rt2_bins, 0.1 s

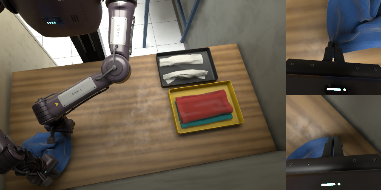R 652 -171 71, 24 16 -96, 73 -68 7, 4. L 485 -117 70, 25 -3 -97, -23 -97 -3, 4. Base. Camera 664 185 1012, -32 8 -94, 16 99 3

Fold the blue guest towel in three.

0 126 133 138 125 127 126 255 128 134 137 130 128 121 255 128 128 128
